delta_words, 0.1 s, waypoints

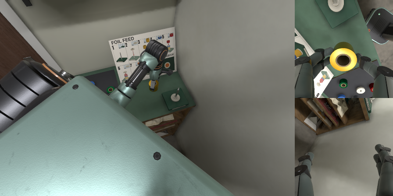R 216 794 -93, 21 52 83, 38 -82 43, 126, tips 0 -75 146, 12 74 147, -12 74 147. L 38 636 434, 0 100 0, -24 0 -97, 45, tips 0 31 145, 12 -29 146, -12 -32 147. Base. Head 39 61. Camera 822, 0 88 48, 100 0 0

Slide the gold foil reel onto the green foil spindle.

R left 1 tipaway 1t500500500 L right 52 up 9 away 1 tipaway 0 close 14t500487497i500510498m500511498 B500500499
